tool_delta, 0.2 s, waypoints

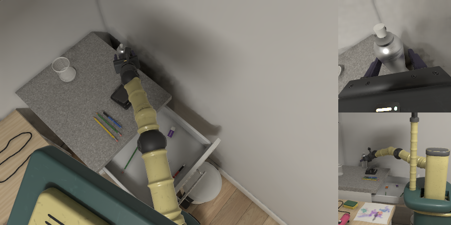R -212 1038 719, -24 47 85, 96 0 27, 72. Camera 1274, 0 93 38, 100 0 0

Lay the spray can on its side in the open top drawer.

R500499500500500500500
